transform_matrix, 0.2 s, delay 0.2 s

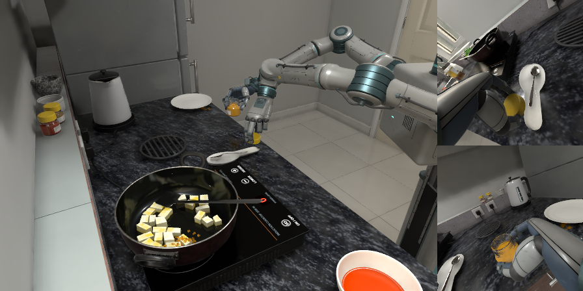R 648 -295 87, 28 82 -49, 95 -31 2, 47, tips 16 15 123, 24 76 123, 6 77 123, -8 29 64, -17 31 56. L 596 -51 82, 1 -1 -100, -50 -87 0, 42, tips 15 -19 122, 24 -76 124, 7 -77 124, -7 -29 64, -17 -31 56. Camera 720 883 592, 0 -86 -50, -100 2 -3
right matrix: 0.138 0.950 0.280 0.648 0.475 -0.312 0.823 -0.295 0.869 0.019 -0.494 0.087; gripper: 0.047; thumb: 0.016 0.015 0.123; index: 0.024 0.076 0.123; middle: 0.006 0.077 0.123; ring: -0.008 0.029 0.064; little: -0.017 0.031 0.056
left matrix: 0.865 -0.501 0.011 0.596 -0.501 -0.865 -0.007 -0.051 0.013 0.001 -1.000 0.082; gripper: 0.042; thumb: 0.015 -0.019 0.122; index: 0.024 -0.076 0.124; middle: 0.007 -0.077 0.124; ring: -0.007 -0.029 0.064; little: -0.017 -0.031 0.056

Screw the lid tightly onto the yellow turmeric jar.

right matrix: 0.139 0.950 0.281 0.648 0.475 -0.312 0.823 -0.294 0.869 0.019 -0.494 0.088; gripper: 0.032; thumb: 0.021 0.061 0.102; index: 0.021 0.049 0.116; middle: 0.006 0.051 0.113; ring: -0.009 0.029 0.063
left matrix: 0.995 0.100 0.006 0.567 0.100 -0.995 -0.006 0.036 0.005 0.006 -1.000 0.095; gripper: 0.027; thumb: 0.019 -0.062 0.103; index: 0.022 -0.061 0.122; middle: 0.005 -0.043 0.110; ring: -0.008 -0.029 0.063; little: -0.017 -0.031 0.058
